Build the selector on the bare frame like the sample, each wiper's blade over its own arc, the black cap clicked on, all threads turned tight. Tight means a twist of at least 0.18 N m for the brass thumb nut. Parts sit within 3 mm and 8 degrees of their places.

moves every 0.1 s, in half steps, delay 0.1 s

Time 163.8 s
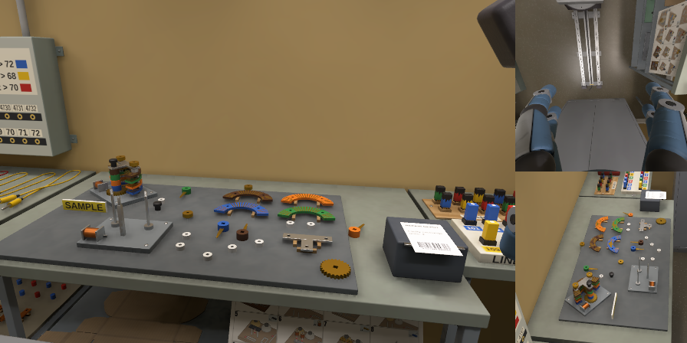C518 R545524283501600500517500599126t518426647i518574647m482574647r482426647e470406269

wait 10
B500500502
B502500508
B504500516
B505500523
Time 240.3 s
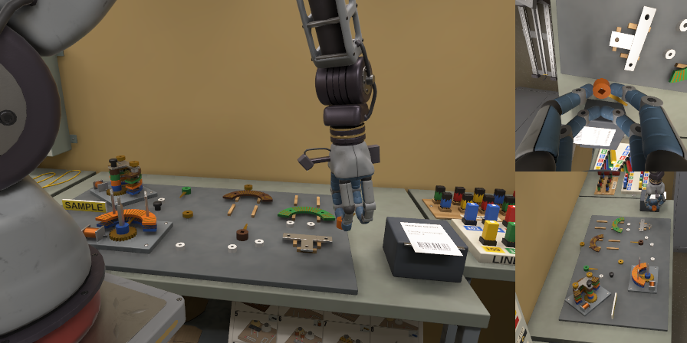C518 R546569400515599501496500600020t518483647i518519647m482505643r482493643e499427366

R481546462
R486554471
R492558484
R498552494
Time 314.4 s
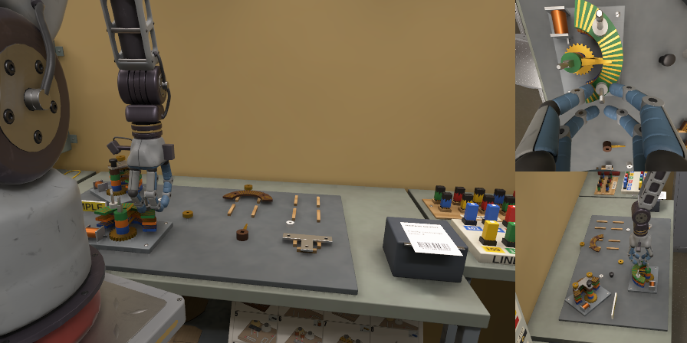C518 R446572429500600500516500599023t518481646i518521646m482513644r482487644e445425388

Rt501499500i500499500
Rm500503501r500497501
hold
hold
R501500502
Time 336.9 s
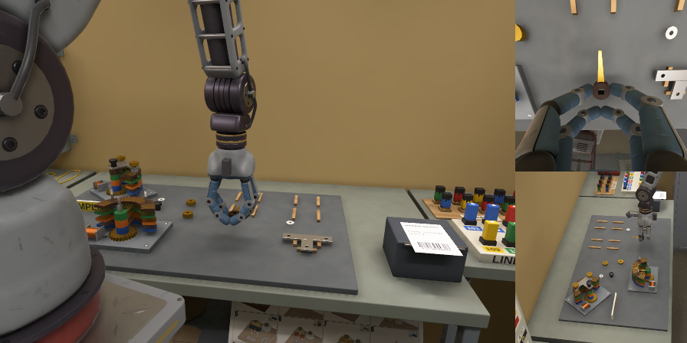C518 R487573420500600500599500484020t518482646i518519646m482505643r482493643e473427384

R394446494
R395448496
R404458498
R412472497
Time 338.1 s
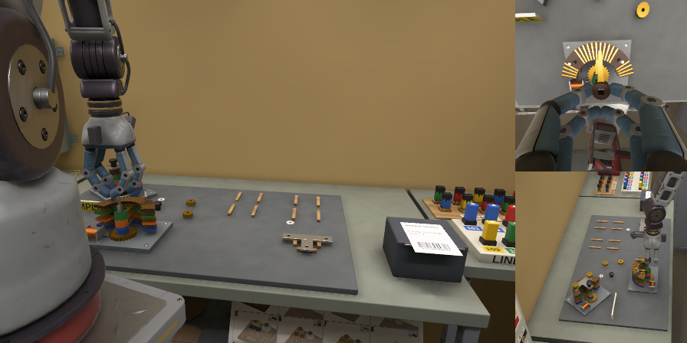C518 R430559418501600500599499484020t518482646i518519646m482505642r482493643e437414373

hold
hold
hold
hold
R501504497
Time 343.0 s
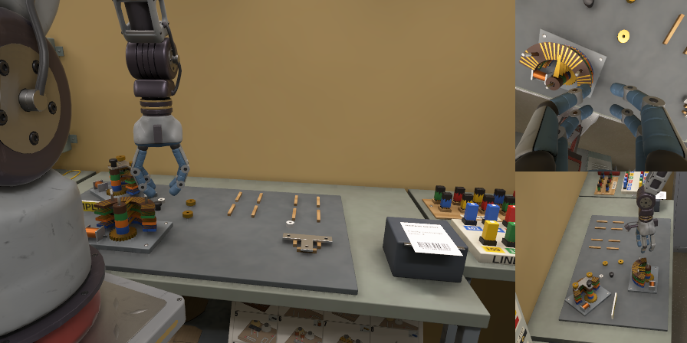C518 R459561425499600500593501538027t518478647i518521647m482521647r482479647e453417378

R614532526502424499500
R613532528502424499500
R613530528502424499500
R614532526500426500500
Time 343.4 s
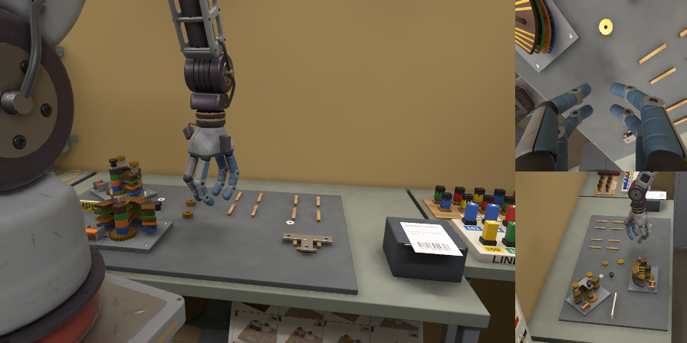C518 R484568430500600500558500582027t518478647i518521647m482522647r482479647e468425384

R614532526500426500500
R614532529502424499500
R610530527502428499500
R606530525500436500500
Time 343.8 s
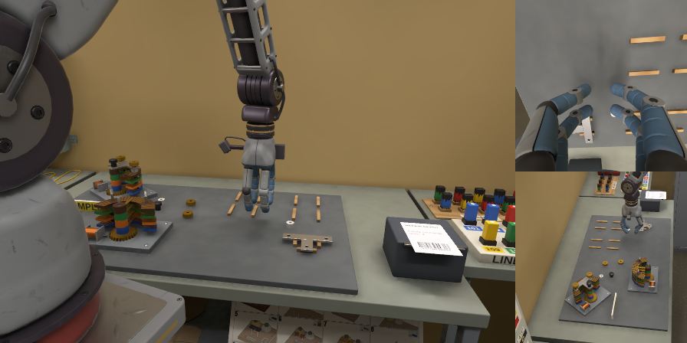C518 R509575436499600500507500600027t518478647i518521647m482522647r482479647e483435388

R592526522502450499500
R567518516502472499500
R541510509500488500500
R520506506
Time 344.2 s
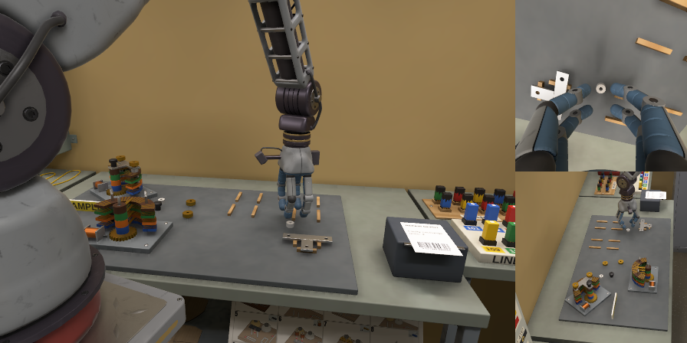C518 R524579439499600500483500598027t518478647i518521647m482522647r482479647e491442390

R508504502
R503500501501500497500
hold
hold
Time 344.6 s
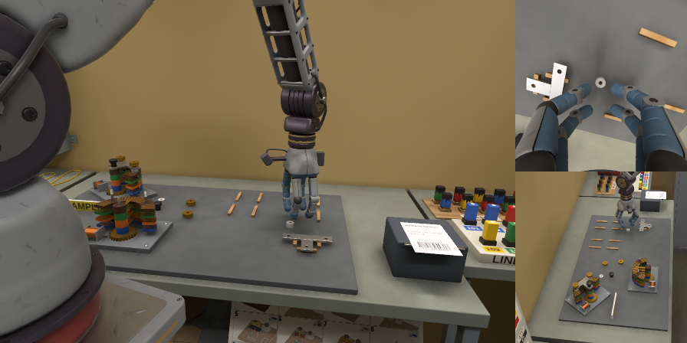C518 R526579440500600500481500598027t518478647i518521647m482522647r482479647e493444390

hold
R498528501
R498552501t500502500i500498500m500498500r500502500
R500542500t500506500i500495500m500495500r500505500
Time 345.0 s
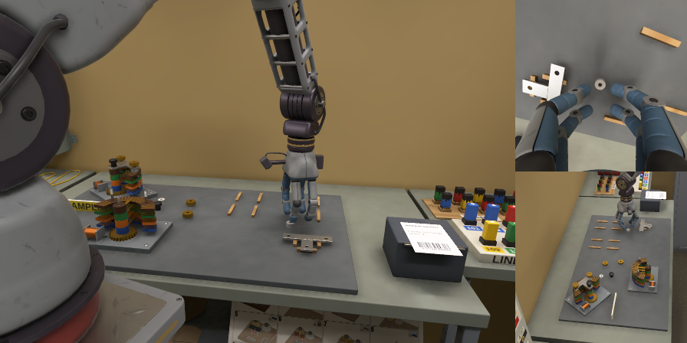C518 R526585440500600500481500598026t518479647i518521647m482522647r482479647e494448392

Ri500495500m500495500
Rt500506500i500495500m500495500r500505500
Rt500504500i500495500m500495500r500505500
Ri500496500m500494500
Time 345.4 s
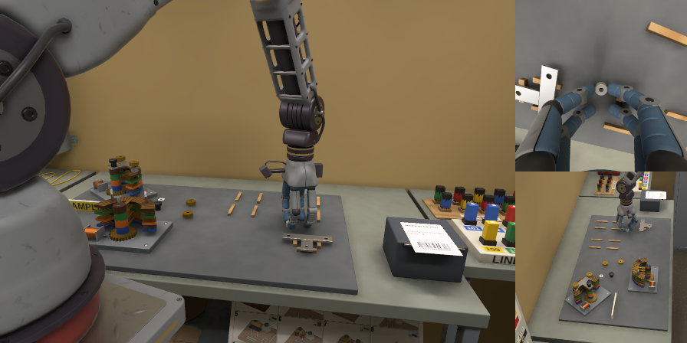C518 R526586440500600500481500598015t518485647i518516647m482518647r482485647e494448393

Rt500502499i500497499m500497499r500502499
Rt500506497i500492497m500494497r500505497
Rt500509496i500487494m500491495r500510495
Ri500487495r500509497
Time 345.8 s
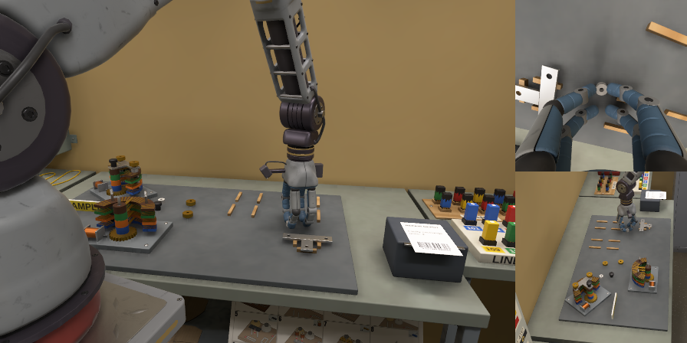C518 R526586440500600500482500598013t518487646i518516647m482512645r482489645e494448393

Rm500495498
hold
Rr500502499
R500496500
R500474500
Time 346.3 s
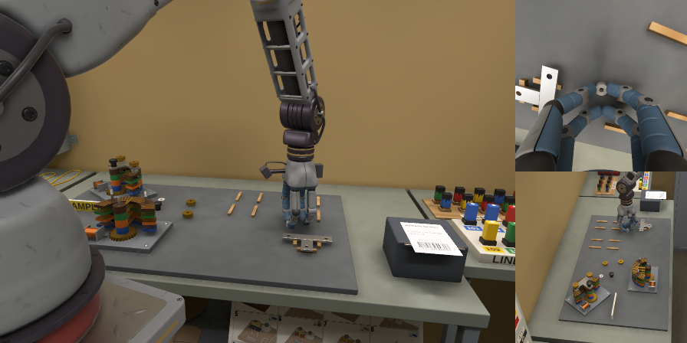C518 R526586440500600500482500598012t518487646i518515646m482508643r482495643e494448393

R497452502
R479448501500496500500
R457458499500492500500
R425464498500482500500
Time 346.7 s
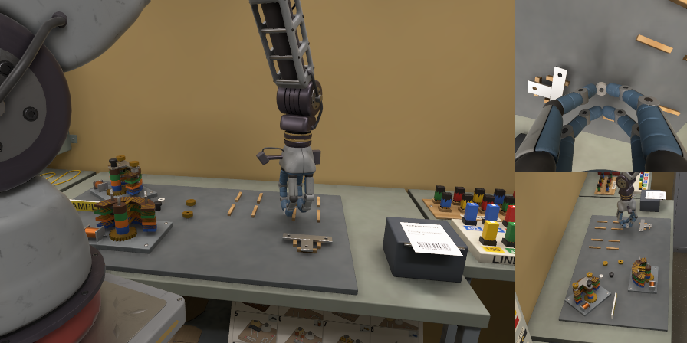C518 R523577440500600500480500598012t518487646i518515646m482508643r482495643e491443390

R401470497500472500500
R384472496498464501500
R378470495499460503500
R374470495501458502500
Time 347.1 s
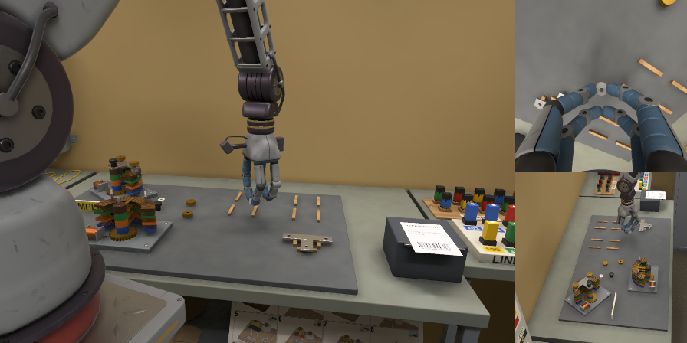C518 R497570439500600500455500589012t518487646i518515646m482508643r482495643e475431388

R374470495500458500500
R374470495498458501500
R374470495498458501500
R376472496499458503500
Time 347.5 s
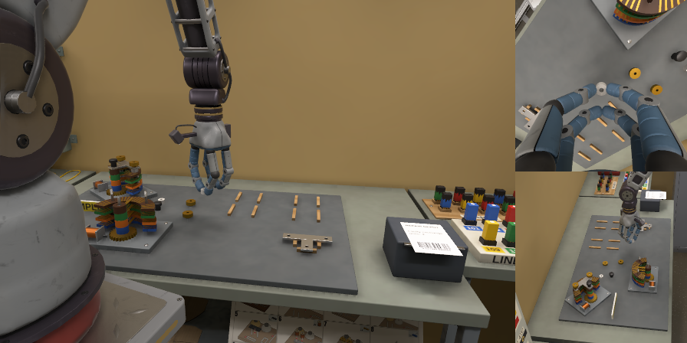C518 R469563439501600500429501570012t518487646i518515646m482508643r482495643e458424385

R379474497499458503500
R382482497501460502500
R384490496500462500500
R391500496498468501500
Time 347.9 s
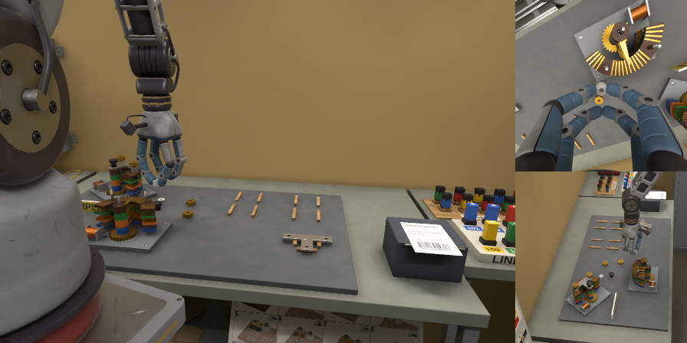C518 R446559438500600500413500549012t518487646i518515646m482508643r482495643e447421383

R398504496499472503500
R422504497501482502500
R447502498500492500500
R471502499
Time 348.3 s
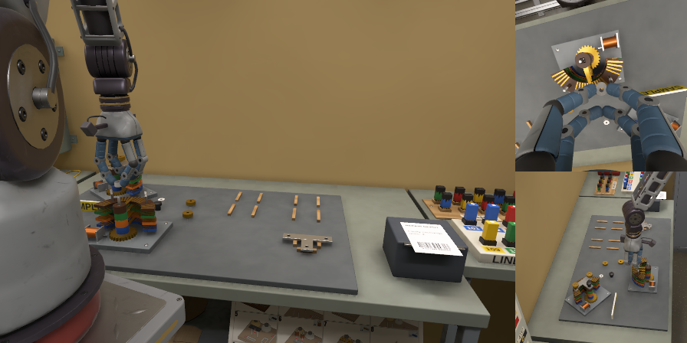C518 R427560438500600500406500533012t518487646i518515646m482508643r482495643e435421383

R487502499
R497500499
hold
hold
hold
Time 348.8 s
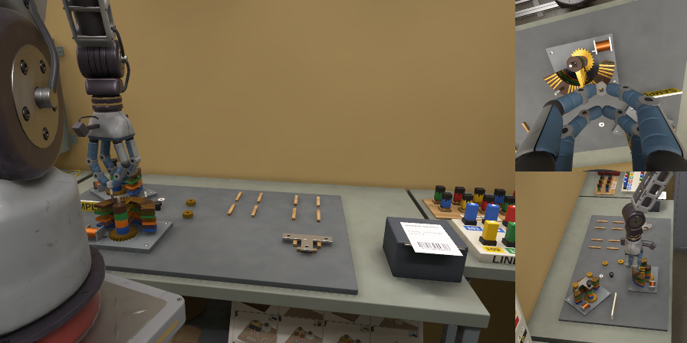C518 R424560437500600500405500533012t518487646i518515646m482508643r482495643e433421383

R500504500
R500508500
R500510500
R500510500
R500510500
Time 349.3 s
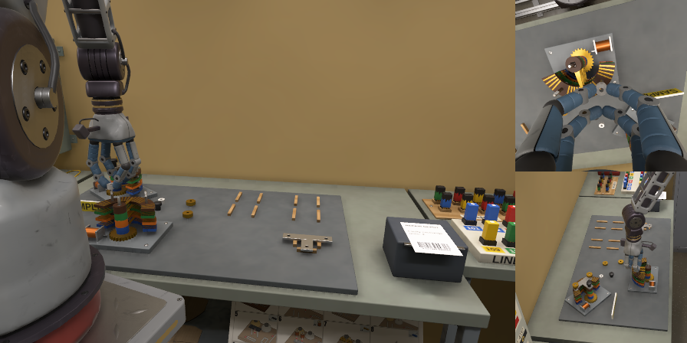C518 R424562437500600500405500533012t518487646i518515646m482508643r482495643e433422384

R500510500
R500510500
R500510500
R500510500
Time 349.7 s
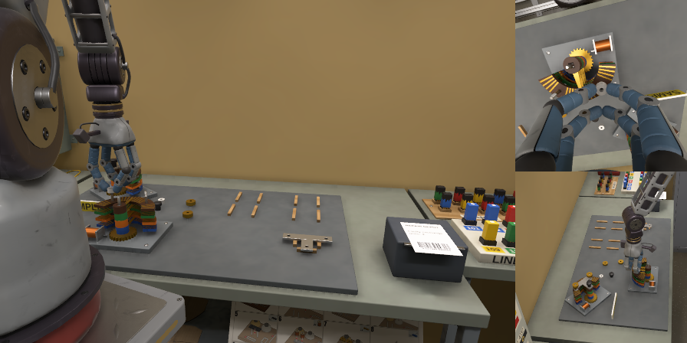C518 R424563437500600500405500533012t518487646i518515646m482508643r482495643e432423385

R500510500
R500510500
R500510500
R500510500
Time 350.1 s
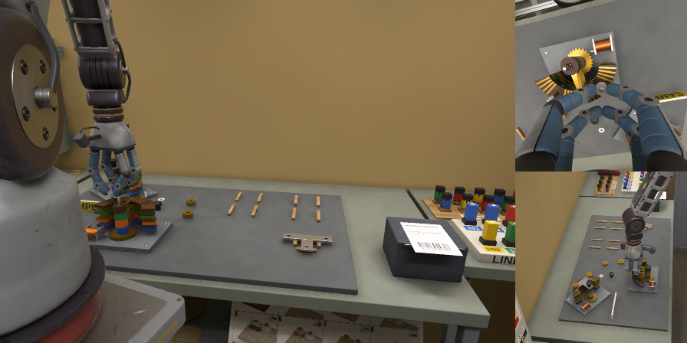C518 R424566437500600500405500533012t518487646i518515646m482508643r482495643e432424386

R500512500
R500512500
R500510500
R501508502
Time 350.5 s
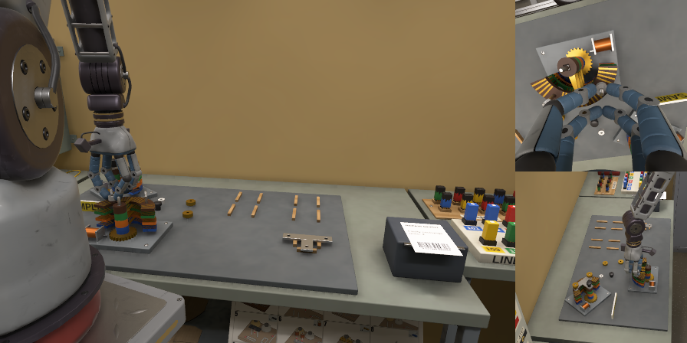C518 R424568437500600500405500533012t518487646i518515646m482508643r482495643e432426388

R500500500
hold
hold
hold
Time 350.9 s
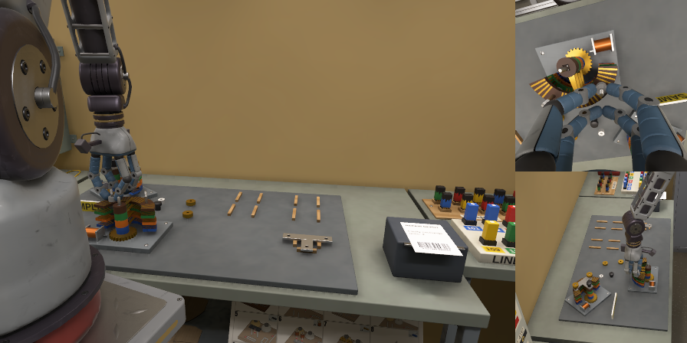C518 R424568437500600500405500533012t518487646i518515646m482508643r482495643e432426388

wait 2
Rt500506498i500490497
Rt500502499i500496499m500499500r500501500
Rt500499500i500501500m500501500r500499500
hold
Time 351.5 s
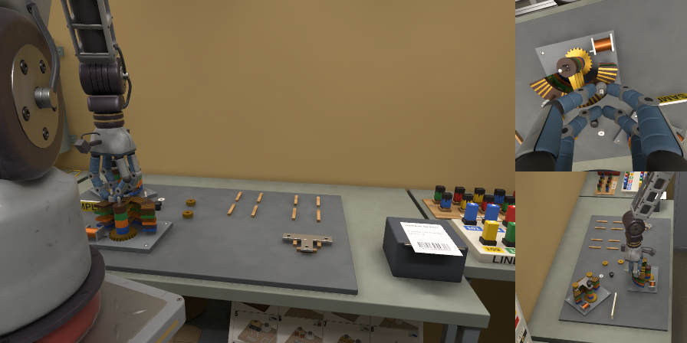C518 R424568437500600500405500533013t518486646i518515646m482508643r482494643e432426388

Ri500501500m500501500r500499500
Rt500499500i500501500m500501500r500499500
Rt500497500i500503500m500503500r500497500
Rt500494500i500506500m500506501r500492501
Rt500494500i500507500m500507502r500490502
Rt500495500m500507503r500491503
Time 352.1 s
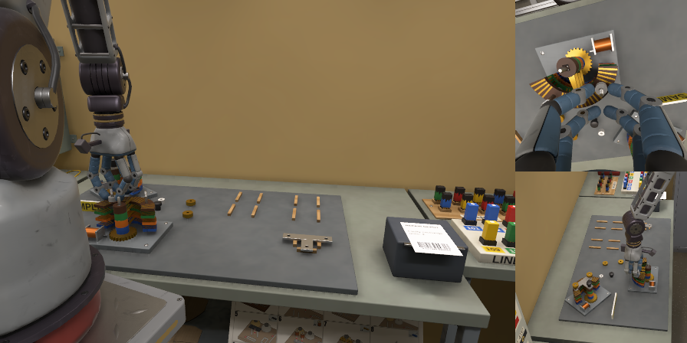C518 R424568437500600500405500533020t518482646i518519646m482512644r482490644e432426388

R501498502m500506502r500493502
R501472502t500498500i500500501m500505501r500495501
R501444502500498500500t501500500i500498500
R505442516501486502500t500501500i500498500
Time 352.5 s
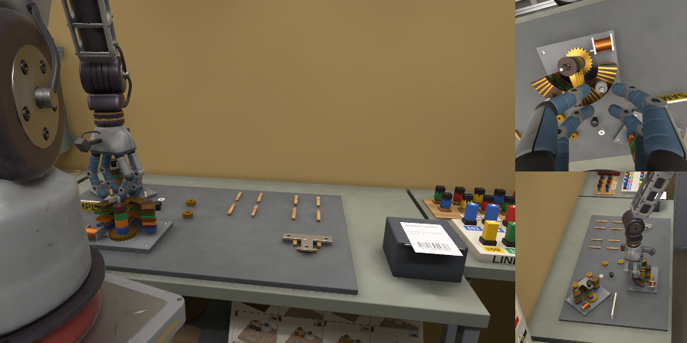C518 R424566438500600500405500533030t518478646i518524646m482520646r482481646e432425387

R511462536502472503500
R515480552503454505500
R517492560506438506500
R518498565506432506500
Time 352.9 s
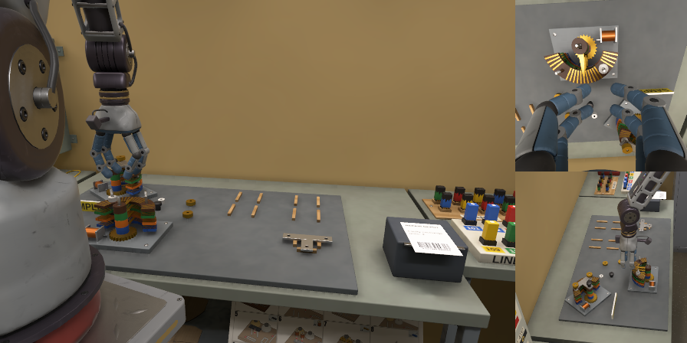C518 R426557446497600502400497506027t518478646i518522647m482521646r482479646e436423385

R519496566508430505500
R519498566509430503500
R519496564509432503500
R519496564509432503500
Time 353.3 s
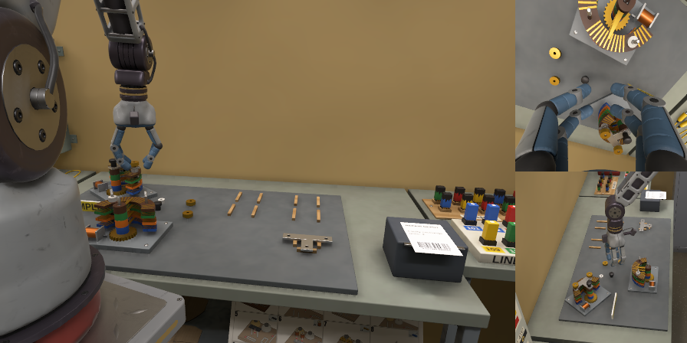C518 R430556459493600504408495461027t518478646i518522647m482521646r482479646e439427390

R519496564512432504500
R516504559511442502500
R513518546508458502500
R507542526506478501500
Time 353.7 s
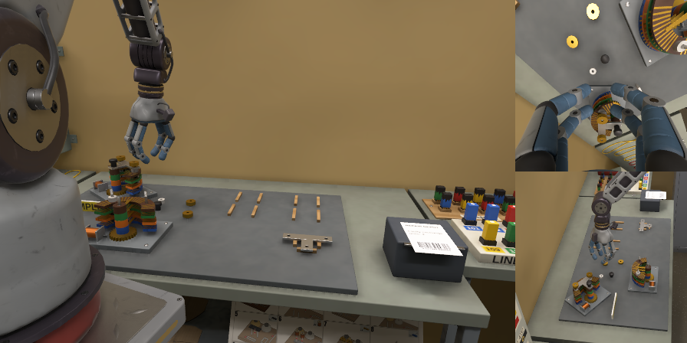C518 R434556473488599507440499420027t518478646i518522647m482521646r482479646e443435398

R504566509
R500578500
R499576498
R499560498
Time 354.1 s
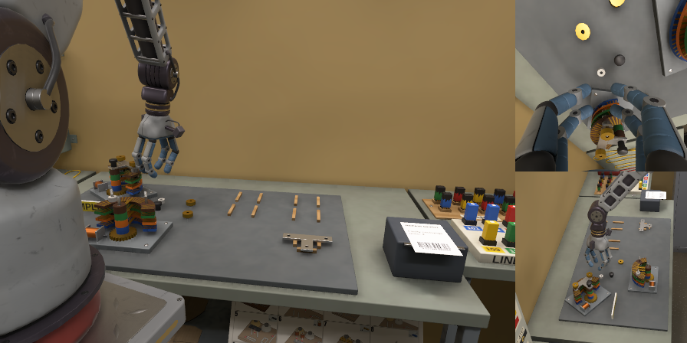C518 R435568476487599508445500417027t518478646i518522647m482521646r482479646e443441403

R500542500
R502522499
R502512499
R500504500
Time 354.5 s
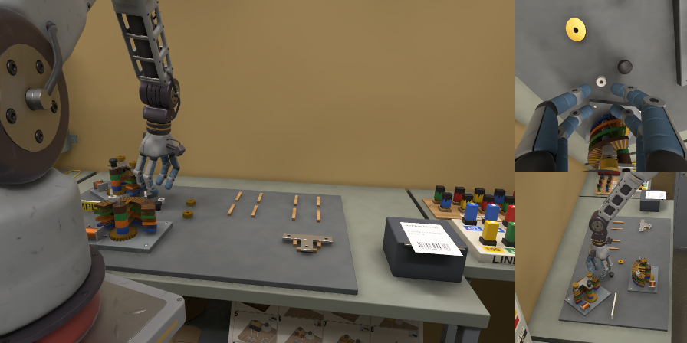C518 R435578476487599508444500417027t518478646i518522647m482521646r482479646e443447407

hold
hold
R497518502
R494534502
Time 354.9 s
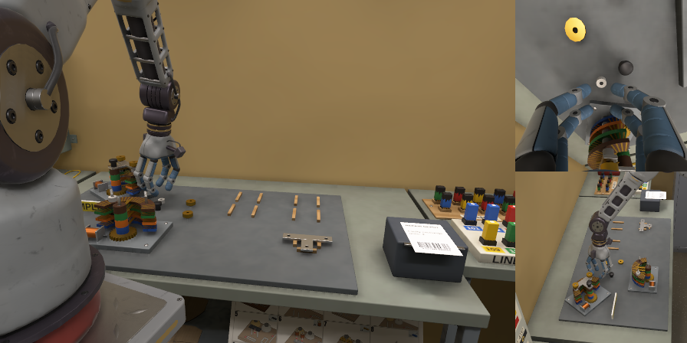C518 R435579476487599508444500417027t518478646i518522647m482521646r482479646e443447407

R494536502
R497524502
R498514501
hold
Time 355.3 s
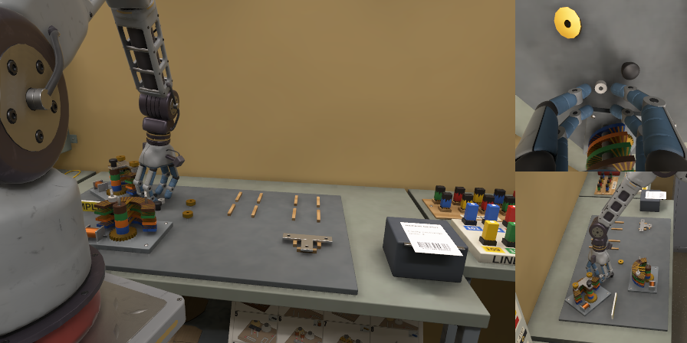C518 R434585476487599508444500417027t518478646i518522647m482521646r482479646e443452410

hold
Rt500501500i500499500m500499500r500501500
Rt500504500i500495500m500496500r500504500
hold
R500502500500498500500t500505500m500496500r500504500
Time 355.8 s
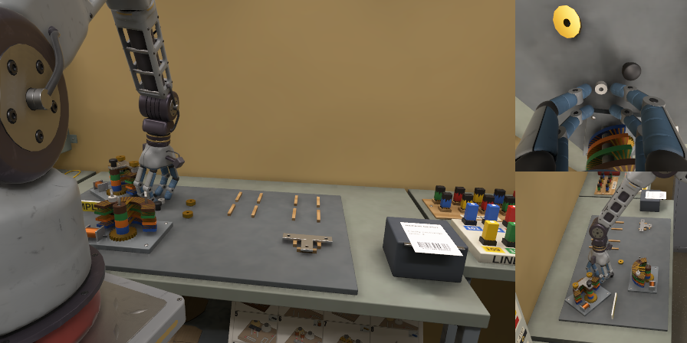C518 R434585476487599508444500417025t518480647i518521647m482519646r482481646e442452410

Rt500505500i500495500m500496500r500504500
R500504500500500500500t500505500i500494500m500496500r500504500
Rm500496500r500504500
Rt500502500i500494499
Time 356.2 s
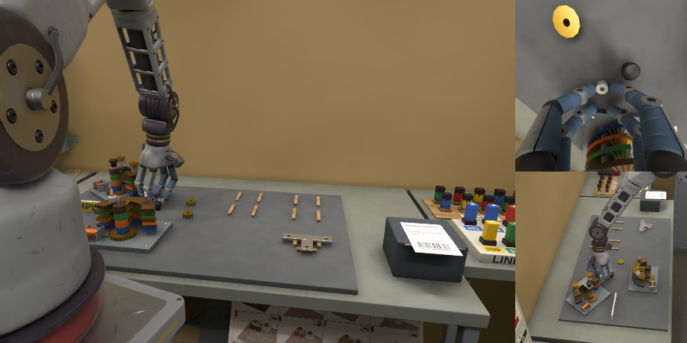C518 R434585476487599508445500417017t518486647i518519647m482515646r482486646e442452410

R501504502t500502499i500495498m500498499
Rt500505498i500490496m500493497r500506497
Rt500508497i500486495m500489496r500511496
hold
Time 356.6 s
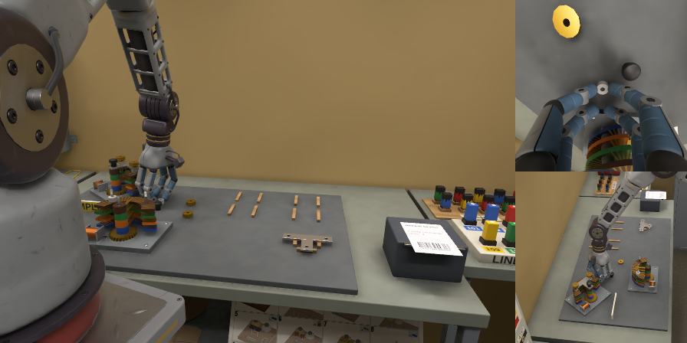C518 R434586476487599508445500417013t518488646i518517646m482509645r482491645e442452410

Rm500495498r500505498
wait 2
R500470500
R500436500
R502404499t500505498i500493498m500499500r500501500
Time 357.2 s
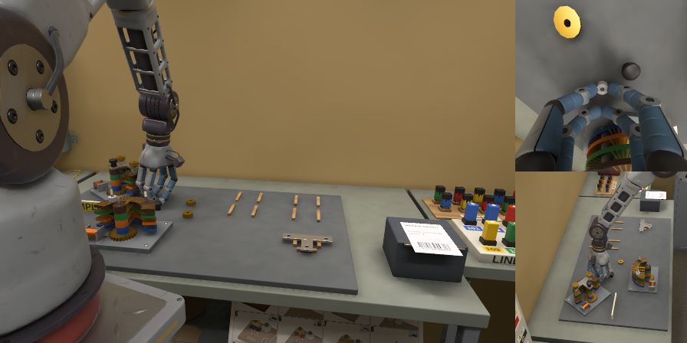C518 R434583476487599508445500417012t518488646i518516646m482506644r482494644e442451409

R502394499t500503499i500496499m500503501r500498501
R502398499r500498501
R504416502m500501500
R517444515
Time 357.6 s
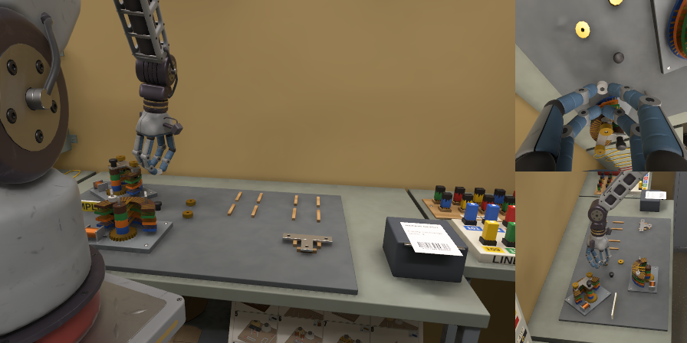C518 R434562476487599509445500417013t518488646i518517646m482508645r482492645e443438400

R526476526
R526520526499500498500
R518554517499500498500
R508584509
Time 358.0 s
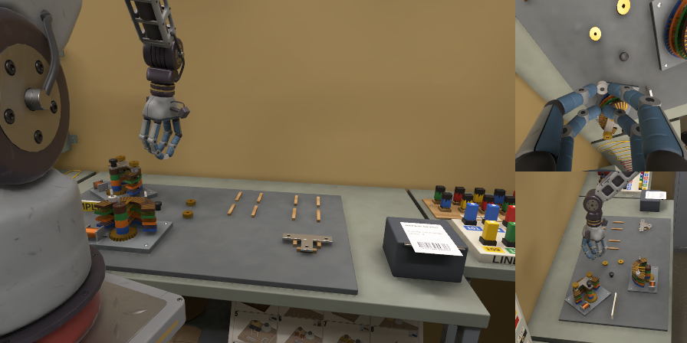C518 R439558480488599508445500417013t518488646i518517646m482508644r482492645e445440402

R502600503
R500596500
R502580499t500504498
R502558499
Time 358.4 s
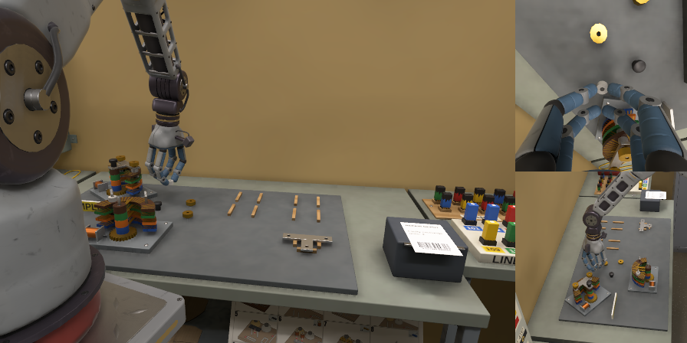C518 R440576481488599507445500417013t518488646i518517646m482508644r482492645e446449408

R500538500
R498518501
hold
hold
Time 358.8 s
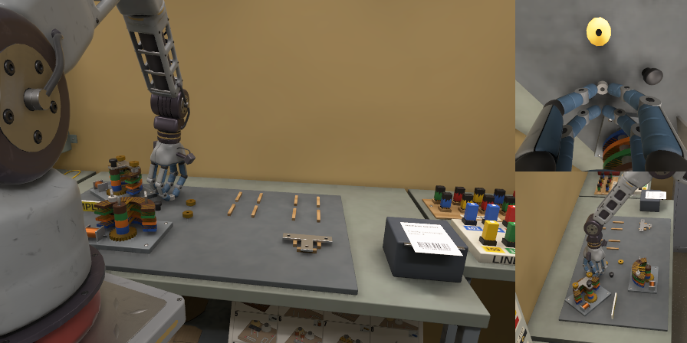C518 R440585481488599508445500417013t518488646i518517647m482508644r482492645e446455411

hold
hold
R500504500
R500506500
R500506500
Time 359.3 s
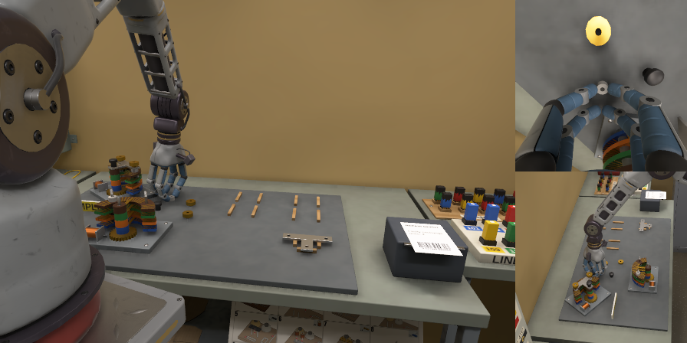C518 R440586481488599508445500417013t518488646i518517646m482508644r482492645e446455412

R500500500t500505498i500493498m500498499r500502499
hold
hold
Rm500499500
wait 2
Rt500502499i500496499
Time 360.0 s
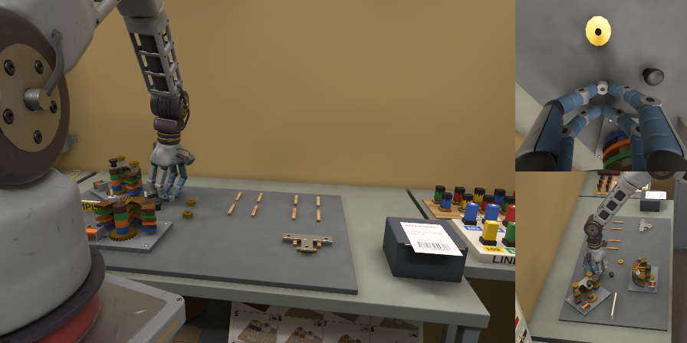C518 R440585481488599508445500417013t518488646i518517646m482507644r482493644e446455412

Rt500501500i500499500m500500499r500501500
Rt500499500i500501500m500501500r500499500
hold
Rt500499500i500501500m500502500r500498500
Rt500499500i500502500m500502500r500498500
Rt500495500i500506500m500505500r500495500
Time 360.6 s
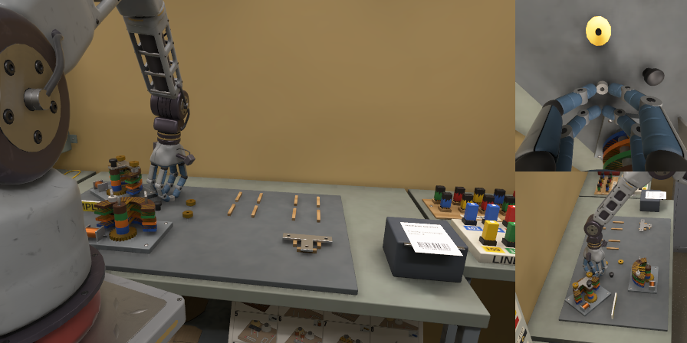C518 R440585481488599508445500417015t518486646i518518646m482508644r482492644e446455412

Rt500492500i500508500m500509502r500490501
Ri500506500m500510502r500490502
Rr500492502
R500492500i500501500m500505501
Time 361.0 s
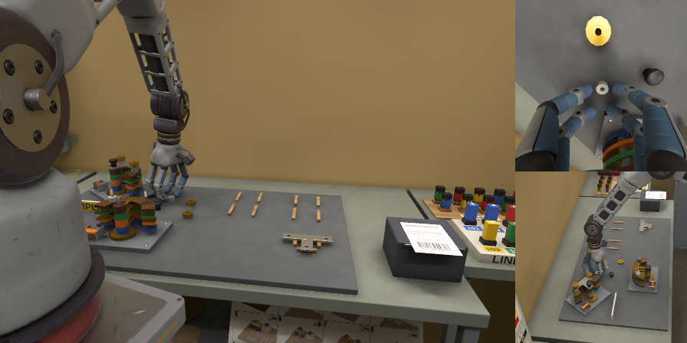C518 R440585481488599508445500417029t518479646i518524646m482516645r482483645e446455412

R500478500
R499470498498500497500i500499500
R498478497492500488500i500498500r500499500
R496486498489500483500
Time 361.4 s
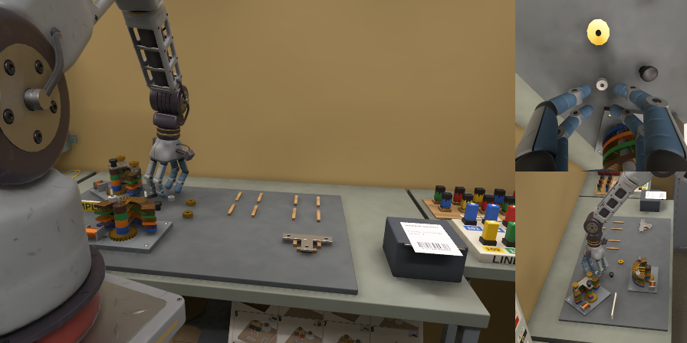C518 R440582481489599507445500417031t518478646i518525646m482521646r482479647e445453410

R496492500490500485500i500497500
R498494501494500490500
R500496500497500495500
hold
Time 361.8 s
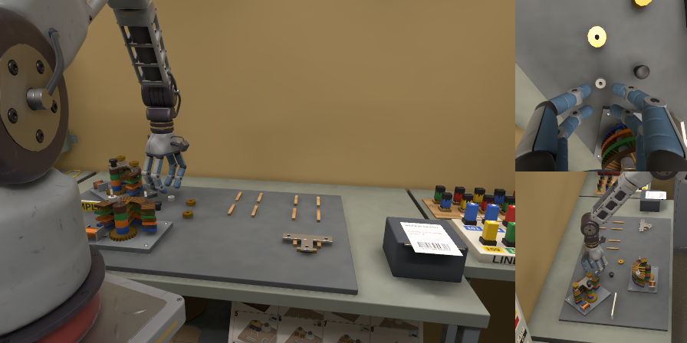C518 R439579481500600500445500417027t518478646i518522646m482521646r482479647e441453411

hold
R498528501
R499552503t500501500i500499500m500499500r500502500
R501542502t500504500i500496500m500496500r500505500
